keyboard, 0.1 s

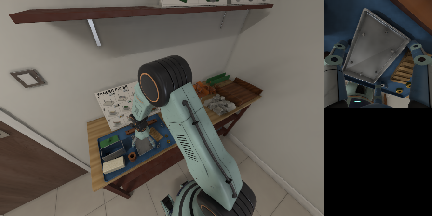R -121 689 363, 0 100 0, 86 0 50, 142, tips 0 -82 147, 71 41 147, -71 41 147. Base. Camera 712, 0 71 70, 100 0 0

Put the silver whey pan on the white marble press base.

> x7 thumb 0 6 0 index -5 -3 0 middle 5 -3 0
